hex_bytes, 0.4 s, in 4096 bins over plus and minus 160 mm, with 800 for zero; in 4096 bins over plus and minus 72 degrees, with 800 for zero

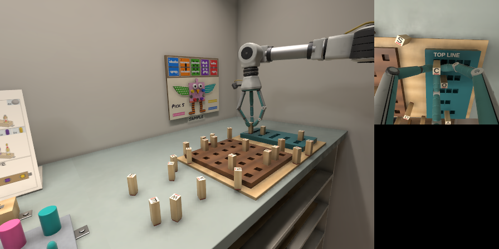R 272 187 753, 4 100 -4, 98 -3 18, 13, tips 0 -14 199, 12 8 199, -8 5 198. Base. Camera 258, -1 23 97, 100 5 0

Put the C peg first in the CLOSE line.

80D800883800800800FFF800800800800800800800800800800800800
